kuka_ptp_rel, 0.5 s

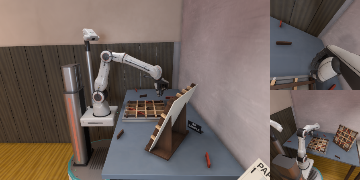R joints 6 9 104 27 68 -108, 601 90 88, 3 6 -100, 49 87 7, 14, tips 21 49 177, 34 84 178, 9 84 178, -14 58 93, -30 55 84. Torso joints 350. Base. Camera 428 -1278 554, -4 96 -29, 100 3 -3

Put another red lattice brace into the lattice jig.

PTP_REL {A1 -7.27, A2 20.50, A3 -28.86, A4 -9.29, A5 16.40, A6 -7.22}
GRIP(13.4)
